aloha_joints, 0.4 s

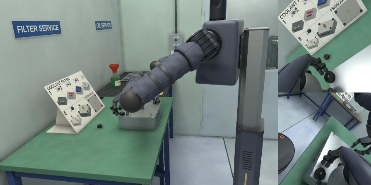R joints 62 48 -84 107 98 -57 -57, 410 -108 942, 0 0 -100, -25 97 0, 41, tips 15 19 124, 24 74 125, 7 75 125, -10 40 66, -21 39 59. L joints 49 38 -73 114 21 -90 83, 505 140 944, 0 0 -100, -97 -24 0, 40, tips 16 -19 124, 23 -74 125, 6 -74 125, -10 -40 66, -21 -39 60. Torso joints 801. Base. Camera -135 1120 1396, 45 -84 -28, -89 -46 -6
[0.859, 0.668, -1.265, 1.997, 0.366, -1.565, 1.447, 0.42, 0.016, -0.019, 0.124, 0.023, -0.074, 0.125, 0.006, -0.074, 0.125, -0.010, -0.040, 0.066, -0.021, -0.039, 0.060, 1.079, 0.840, -1.462, 1.859, 1.718, -1.000, -0.995, 0.42, 0.015, 0.019, 0.124, 0.024, 0.074, 0.125, 0.007, 0.075, 0.125, -0.010, 0.040, 0.066, -0.021, 0.039, 0.059, 0.801, 0.000, 0.000, 0.000]

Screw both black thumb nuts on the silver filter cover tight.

[0.862, 0.649, -1.266, 1.982, 0.364, -1.571, 1.446, 0.42, 0.015, -0.019, 0.124, 0.023, -0.074, 0.125, 0.006, -0.074, 0.125, -0.010, -0.040, 0.066, -0.021, -0.039, 0.059, 1.074, 0.853, -1.460, 1.866, 1.721, -0.999, -1.003, 0.42, 0.015, 0.019, 0.124, 0.024, 0.074, 0.125, 0.007, 0.076, 0.125, -0.010, 0.040, 0.066, -0.021, 0.039, 0.059, 0.801, 0.000, 0.000, 0.000]
